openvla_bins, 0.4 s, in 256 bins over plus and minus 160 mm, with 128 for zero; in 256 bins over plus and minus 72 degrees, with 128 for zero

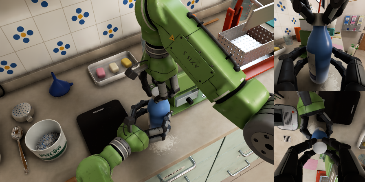R 59 5 642, 6 65 76, -58 -59 56, 12, tips 18 -14 146, 18 14 145, -18 18 146, -18 -15 145. L 63 69 710, 66 -53 53, 75 46 -47, 58, tips 18 37 146, 18 -37 147, -18 -37 147, -18 37 146. Camera 694, -7 -65 -75

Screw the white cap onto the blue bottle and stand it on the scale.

129 128 127 128 125 124 0 128 128 128 127 128 128 127 128 127 127 127 128 128 129 128 128 129 129 87 128 128 128 128 129 128 128 128 128 128 128 128
